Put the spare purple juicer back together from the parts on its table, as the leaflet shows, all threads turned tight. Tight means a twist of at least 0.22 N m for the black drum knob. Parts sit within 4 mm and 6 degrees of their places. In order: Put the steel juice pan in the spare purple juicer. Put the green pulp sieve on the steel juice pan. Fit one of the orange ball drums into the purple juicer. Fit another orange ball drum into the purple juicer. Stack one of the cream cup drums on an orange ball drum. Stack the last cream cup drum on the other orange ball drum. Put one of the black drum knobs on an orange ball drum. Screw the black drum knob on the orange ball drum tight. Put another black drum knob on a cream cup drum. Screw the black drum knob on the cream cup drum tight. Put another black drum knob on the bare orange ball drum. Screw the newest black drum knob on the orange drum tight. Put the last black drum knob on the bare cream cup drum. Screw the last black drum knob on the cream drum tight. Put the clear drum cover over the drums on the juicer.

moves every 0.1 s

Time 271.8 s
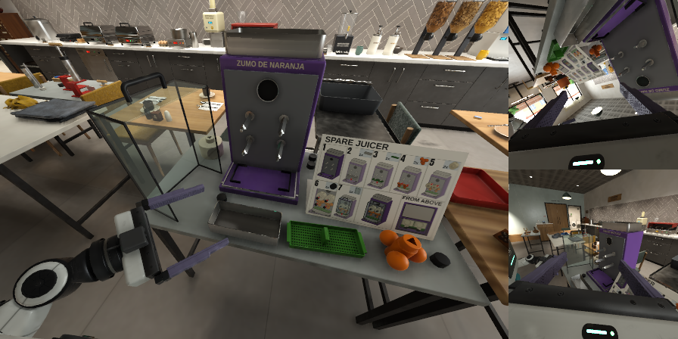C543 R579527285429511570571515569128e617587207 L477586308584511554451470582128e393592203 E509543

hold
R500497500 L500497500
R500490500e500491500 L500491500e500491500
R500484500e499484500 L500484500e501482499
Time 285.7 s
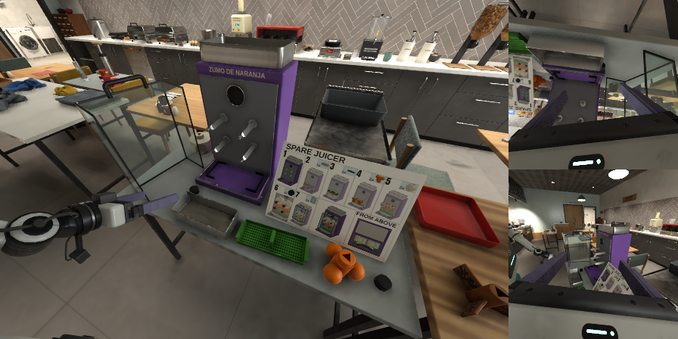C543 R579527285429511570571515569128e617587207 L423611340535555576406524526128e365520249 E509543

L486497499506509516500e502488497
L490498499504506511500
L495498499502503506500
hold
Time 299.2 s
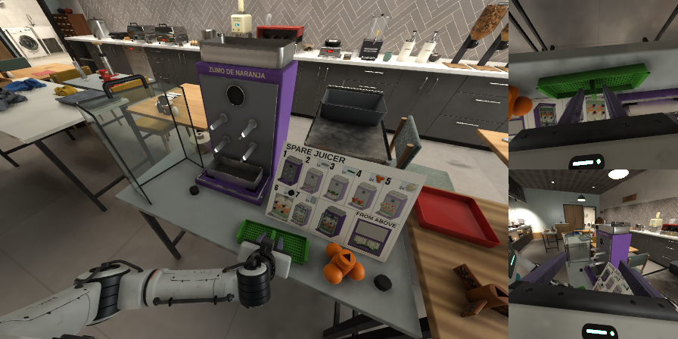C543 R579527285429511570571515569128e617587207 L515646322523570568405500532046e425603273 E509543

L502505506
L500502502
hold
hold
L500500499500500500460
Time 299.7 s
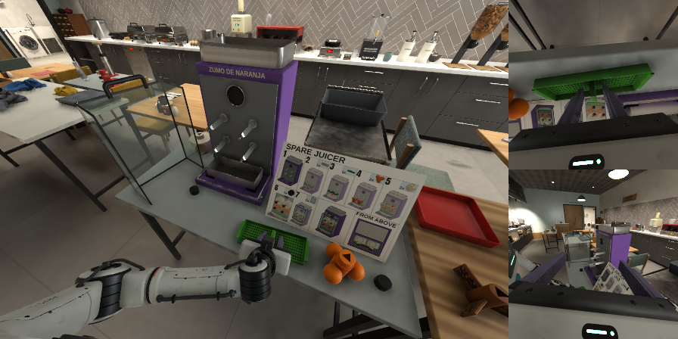C543 R579527285429511570571515569128e617587207 L516647324524570568405501532046e425602274 E509543

L500500499500500500460
L500500500500500500460
L500500500500500500460
L500500500500500500478
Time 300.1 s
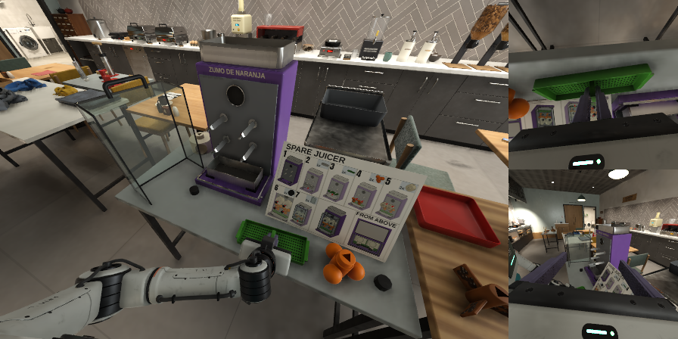C543 R579527285429511570571515569128e617587207 L516647324523570568405501532011e425602273 E509543

hold
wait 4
L500487500
L498475501
L486471507500501500500
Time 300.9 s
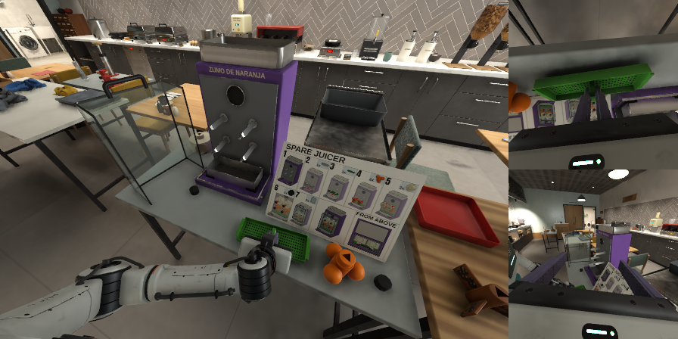C543 R579527285429511570571515569128e617587207 L515642324524570568405501532011e425602275 E509543

L472474514501502500500
L461480522500503500500e459482504
L456486527500503500500
L458486533500503500500
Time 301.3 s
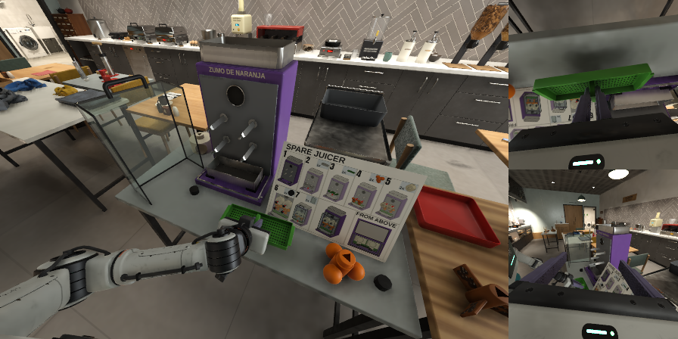C543 R579527285429511570571515569128e617587207 L500633332527570566407501536011e408594277 E509543

L461484537501502501500
L466481540500502501500
L470480543
L474480546500501500500
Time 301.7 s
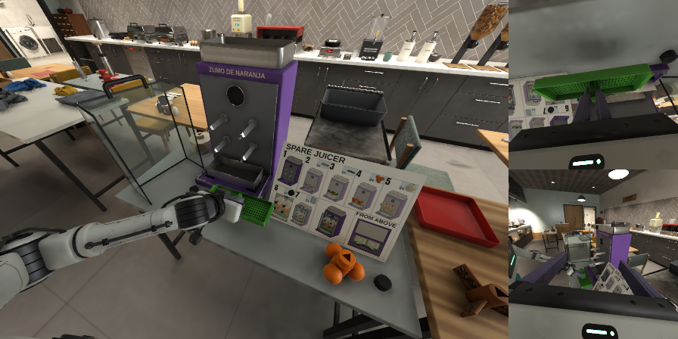C543 R579527285429511570571515569128e617588207 L484625350528570565408500539011e395581280 E509543

L478483548501501500500
L483488550
L488492552
L495497552
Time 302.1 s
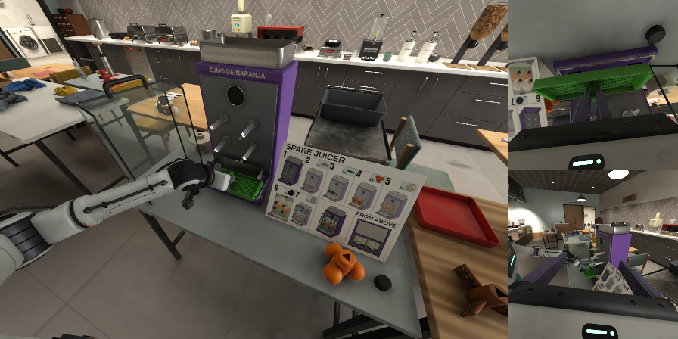C543 R579527285429511570571515569128e617587207 L477620372529570565408500540011e395574286 E509543

L499502552
L502506547
L504507540
L504507529
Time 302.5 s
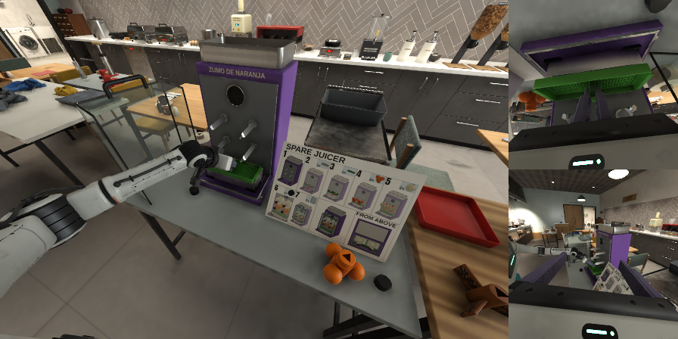C543 R579527285429511570571515569128e617587207 L477621393529570566408500540011e405572294 E509543

L503506520
L502504510
hold
hold
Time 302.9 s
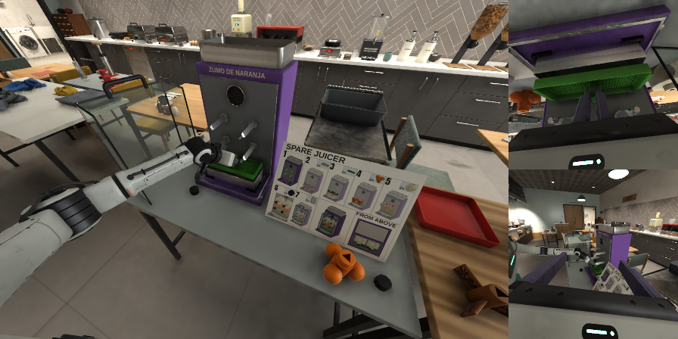C543 R579527285429511570571515569128e617587207 L478623399529570566408500540011e410572297 E509543

hold
L500502499498499501500
L499503500497499503500
L500502500497500503500
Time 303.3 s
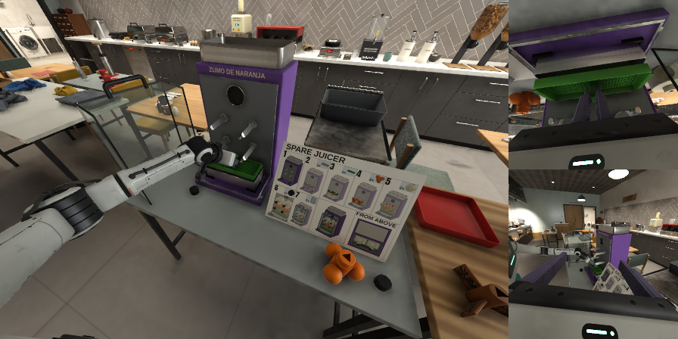C543 R579527285429511570571515569128e617587207 L478624399527572564408499539011e411571298 E509543

L500503500497500502500
L500505500
L499506500500500501500
L502504499
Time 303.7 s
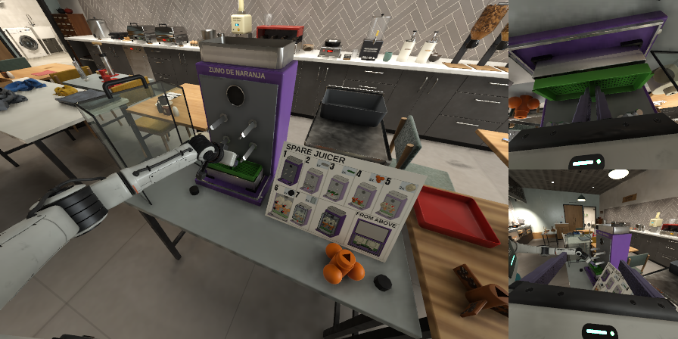C543 R579527285429511570571515569128e617587207 L477626399525574562408498539011e413571298 E509543

L504501498
L503501498499500499500
L501502499499500498500
L501501502
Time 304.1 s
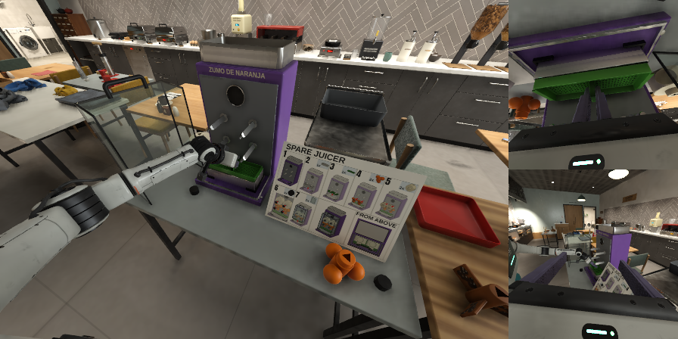C543 R579527285429511570571515569128e617587207 L478626398526574562408499539011e413572298 E509543

L501500505500500499500
L501501504503500498500
L499503501506500497500
L498507498
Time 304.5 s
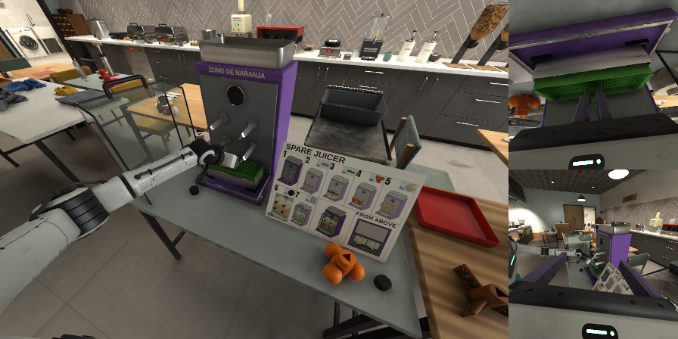C543 R579527285429511570571515569128e617587207 L479627399528572564408500540011e412573297 E509543

L498509498
L499508499
L500505499
hold
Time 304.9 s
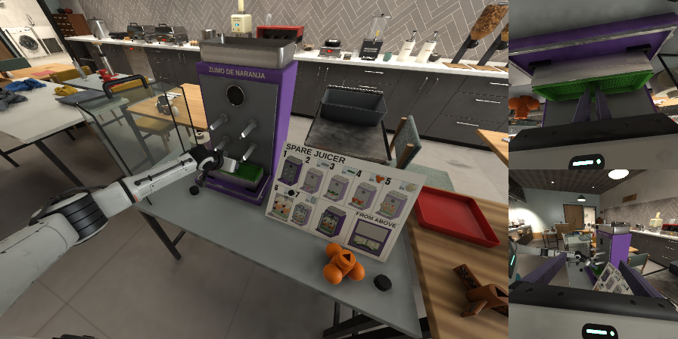C543 R579527285429511570571515569128e617587207 L478630399529570566408500540011e412575296 E509543

hold
hold
L499501500500500500523
hold
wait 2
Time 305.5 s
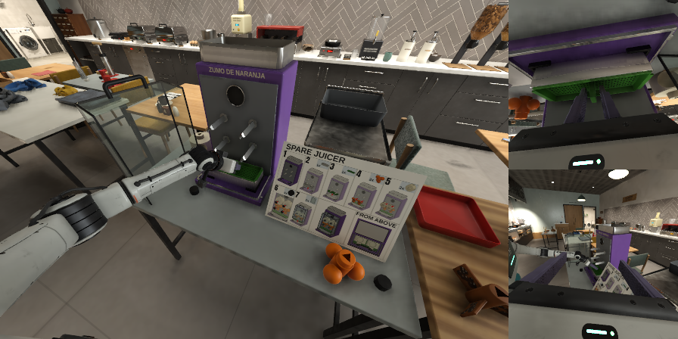C543 R579527285429511570571515569128e617587207 L478631399529570566408500540034e412575296 E509543

hold
hold
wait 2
L496489490500500500512
L492478479
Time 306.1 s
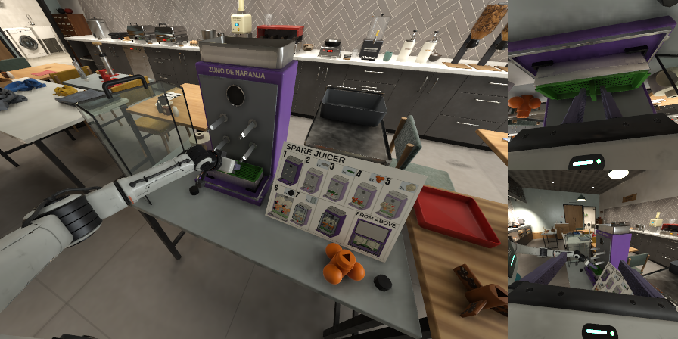C543 R579527285429511570571515569128e617587206 L477627396528570566408500540034e410574295 E509543

L493473471500501500500
L500475466499502500500
L514482461499505501500e485499491
L527489458499507501500e494504494
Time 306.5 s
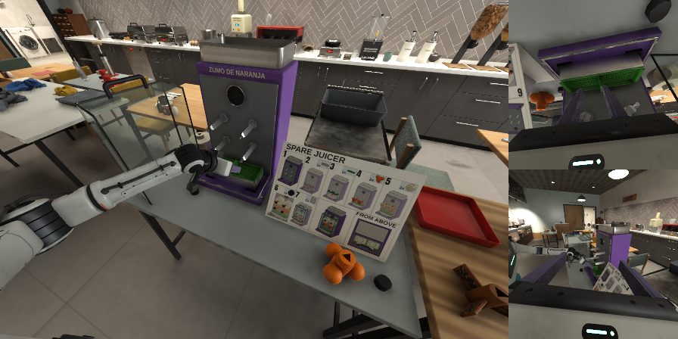C543 R579527285429511570571515569128e617587207 L478618382530570565410500543046e400572291 E509543

L537495457499509501500
L542499457499510501500
L545502457499510500500
L544503457499509500500
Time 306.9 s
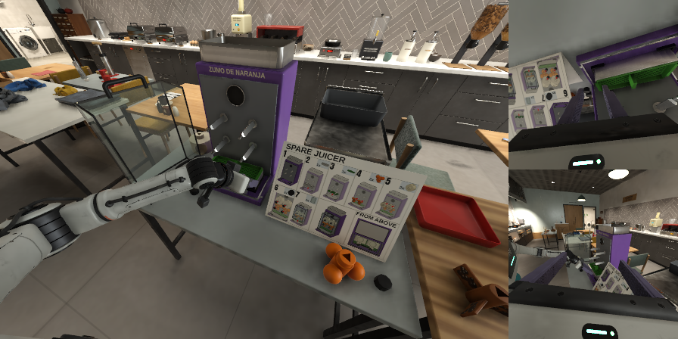C543 R579527285429511570571515569128e617587207 L498617361539571558417499556046e402575291 E509543

L544502457499510501500
L544502457499510501500
L543502457499509500500
L542502456498509500500
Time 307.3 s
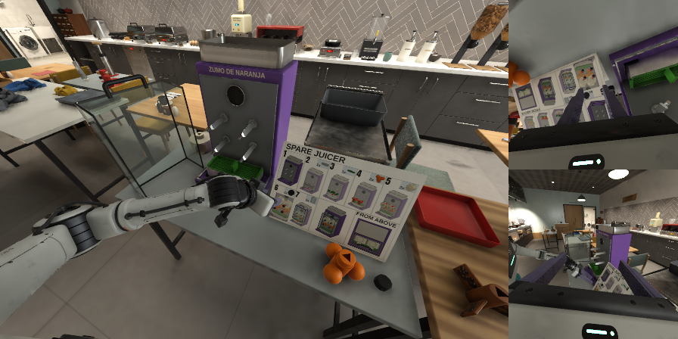C543 R579527285429511570571515569128e617587207 L515618345545572553425499566046e411579293 E509543

L541502456499510501500e528512502
L541502456499510501500
L540502456499510500500
L539502457499510500500
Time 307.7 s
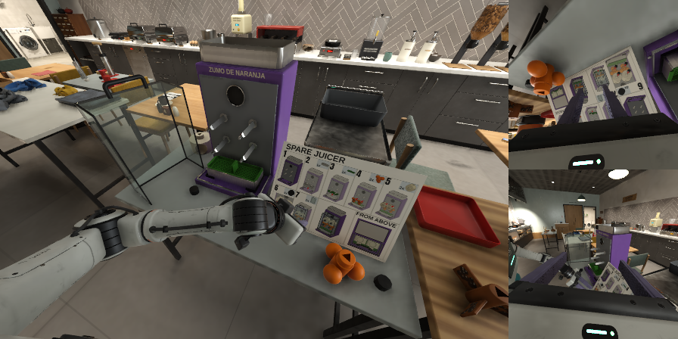C543 R579527285429511570571515569128e617587207 L533619325552573544436499576046e424584294 E509543

L538502457499509501500
L538501457499509501500
L536501459499509500500e533507496
L533501463499508500500e530507495
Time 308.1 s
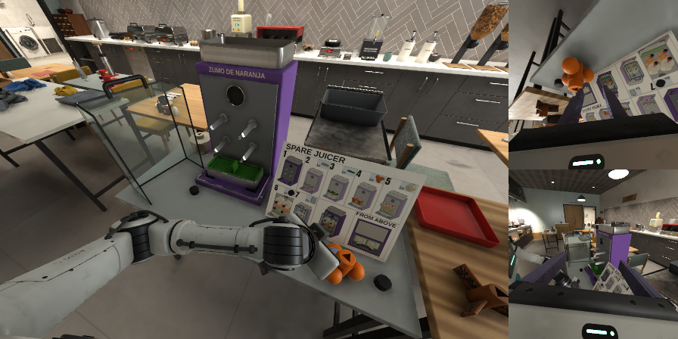C543 R579527285429511570571515569128e617587207 L549620306557574536447500585046e439587293 E509543

L526502470499507501500e525504496
L519501478500505500500
L510500488500503500500
L503500496
